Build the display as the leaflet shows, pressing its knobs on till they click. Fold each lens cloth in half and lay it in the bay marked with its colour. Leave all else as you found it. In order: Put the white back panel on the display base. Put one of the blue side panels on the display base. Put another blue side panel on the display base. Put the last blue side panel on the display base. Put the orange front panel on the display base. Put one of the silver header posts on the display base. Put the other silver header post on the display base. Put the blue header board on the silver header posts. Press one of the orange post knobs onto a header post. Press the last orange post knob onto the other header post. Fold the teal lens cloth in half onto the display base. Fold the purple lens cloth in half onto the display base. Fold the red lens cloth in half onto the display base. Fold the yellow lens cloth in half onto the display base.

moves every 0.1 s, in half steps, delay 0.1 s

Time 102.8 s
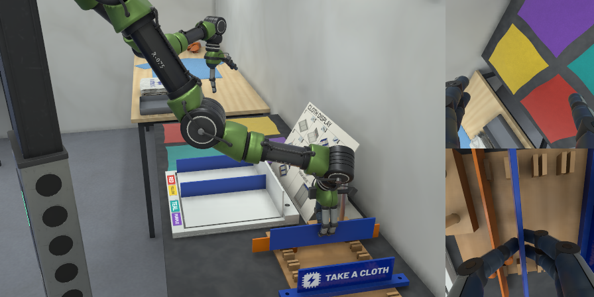C524 R565678504501600495517495402000t500493645i512509647m488509646e486595495 L499628719534587537442550436126t500575645i512426647m488426647e432576645

R452460492
R440464491
R430476491500502500500
R423486489
R422494491498502500500
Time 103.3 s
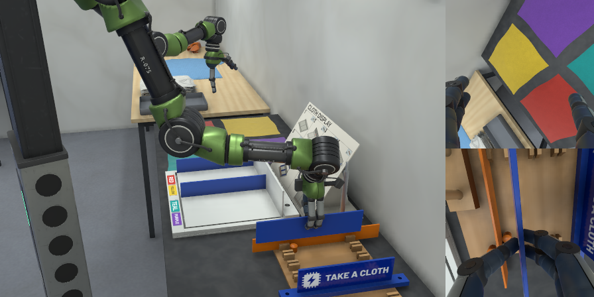C524 R555671503501600495516495402000t500493645i512509647m488509646e473600495 L498628719534587537442550436126t500575645i512426647m488426647e432576644

R421496489498502500500
R421498489498502500500
R421498489498502500500
R421498489
R421498489498502500500
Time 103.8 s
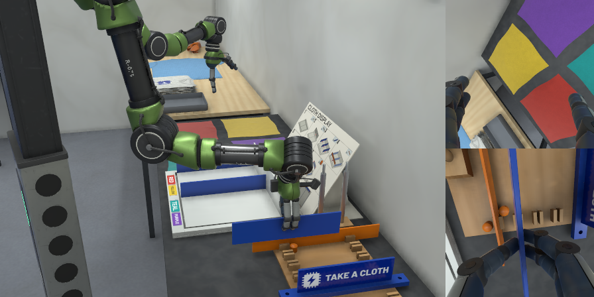C524 R538671501502600494515493401000t500493645i512509647m488509646e456604496 L499628719534587537442550436126t500575645i512426647m488426647e432576645

R421498489
R422498491498504500500
R422498493
R422498499
R424500509
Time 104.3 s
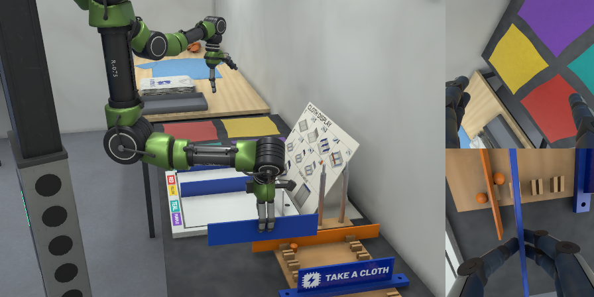C524 R522671499502600492513492401000t500493645i512509647m488509646e440606498 L498628719534587537442550436126t500575645i512426647m488426647e433576645

R427500521
R435500535
R444500546
R454502558500498500500
R465502566
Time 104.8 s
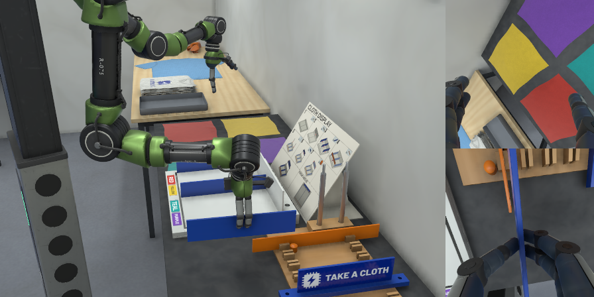C524 R509671505502600492513492401000t500493645i512509647m488509646e426604499 L498628719534587537442550436126t500575645i512426647m488426647e433576645

R475504569500498500500
R481502573500498500500
R485504573
R485502575502496500500
R487504575
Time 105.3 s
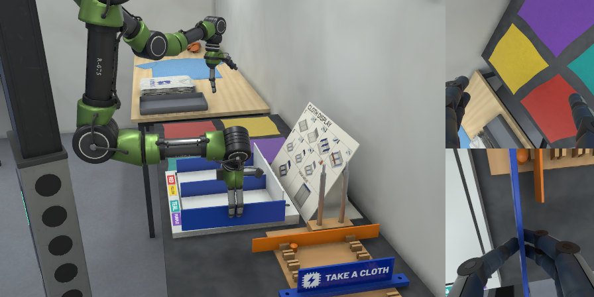C524 R504672520502600491515491401000t500493645i512509647m488509646e421603495 L498628719534587537442550436126t500575645i512426647m488426647e433576645

R487504575502496500500t500521489i500479490m500481490
R491512572
R495520568
R500532556
R504540542
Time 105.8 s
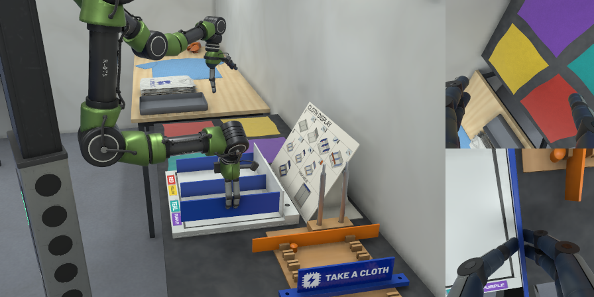C524 R503675536502600491517491402000t500492645i512508647m488508646e425604491 L498628719534587537442550436126t500575645i512426647m488426647e433576645

R505540526
R505532516
R504520508
hold
hold
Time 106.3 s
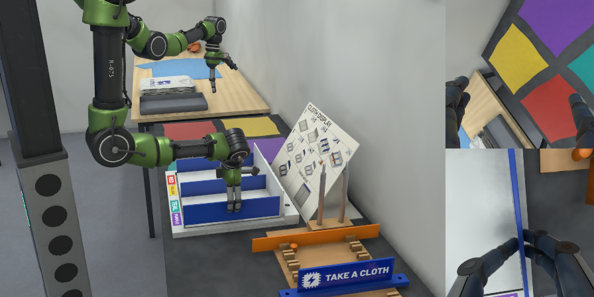C524 R504682541502600492516491402000t500492645i512508647m488508646e429605491 L498628719534587537442550436126t500575645i512426647m488426647e433576645

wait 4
R500500498
hold
hold
hold
R500500498
R502502498498500498500
R504504498
R504504500496500498500
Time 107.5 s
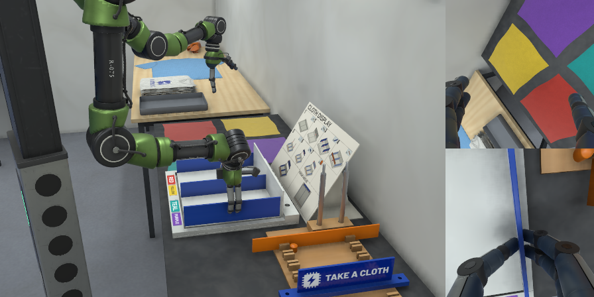C524 R504682541502600492517491402000t500492645i512508647m488508646e430605492 L498628719534587537442550436126t500575645i512426647m488426647e433576645

R504504500
R504502500498500498500
hold
hold
hold
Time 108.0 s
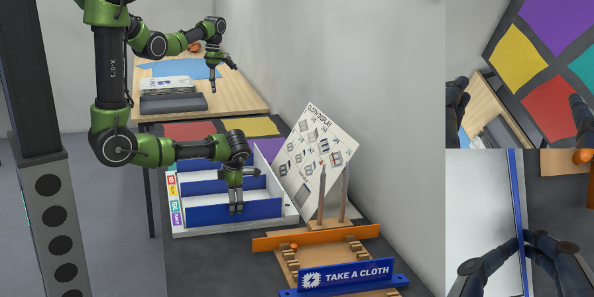C524 R505683541503599490516489402000t500492645i512508647m488508646e431605492 L498628719534587537442550436126t500575645i512426647m488426647e433576645

hold
R500500498
R500502498500502500500
R500504498
R498506498
R498508498
R498510498
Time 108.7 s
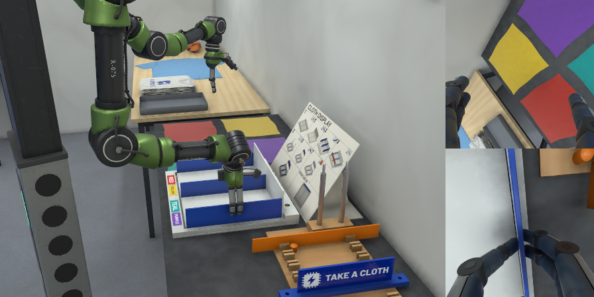C524 R505684541503599489516489402000t500492645i512508647m488508646e431605492 L498628719534587537442550436126t500575645i512426647m488426647e433576645

R500510498
R500510498
R500510498
R498510498
R498508498
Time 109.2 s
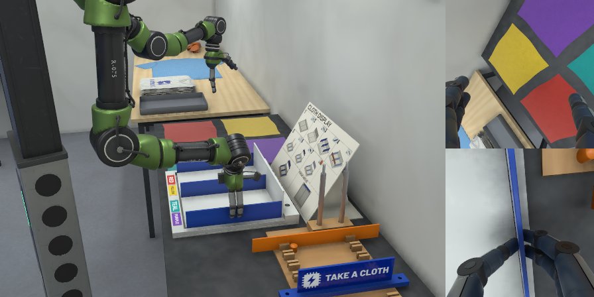C524 R505687541503599489516489402000t500492645i512508647m488508646e432605492 L498628719534587537442550436126t500575645i512426647m488426647e433576645

R498506498
R498506498
hold
hold
Rt500516492i500484493m500485493
Rt500506498i500494498m500495498
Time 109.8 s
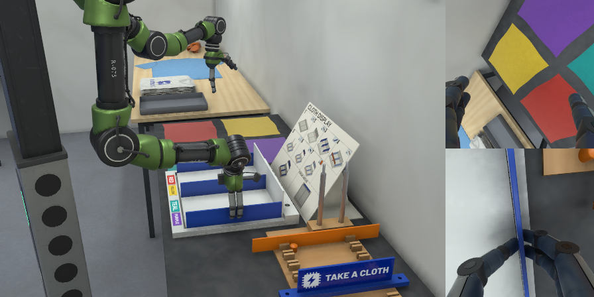C524 R505687541503599489516489402000t500492645i512508647m488509646e432605493 L498628719534587537442550436126t500575645i512426647m488426647e433576645

Rt500499500i500501500m500501500
Rt500498500i500502500m500502500
Rt500497500i500503500m500503500
Rt500496500i500504500m500504500
Rt500489500i500509500m500510500
Rt500491500m500507500
